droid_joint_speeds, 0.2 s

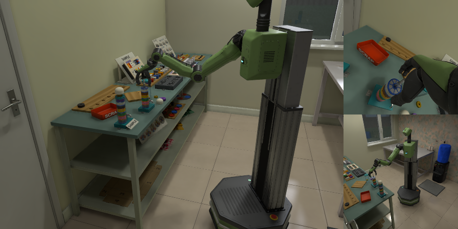R joints 42 22 79 -90 27, 648 -379 191, 0 0 -100, 79 -61 0, 67, tips 15 6 125, 24 87 125, 7 87 126, -10 40 66. Torso joints 727. Base. Camera 715 1330 741, -13 -90 -42, -99 15 -2

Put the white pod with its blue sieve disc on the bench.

[-0.03, 0.00, -0.02, 0.05, 0.01, 0.31, 0.000, 0.000, 0.000, 0.000, 0.000, 0.000, 0.000, 0.000, 0.000, 0.000, 0.000, 0.000, 0.000, 0.000, 0.000, 0.00]
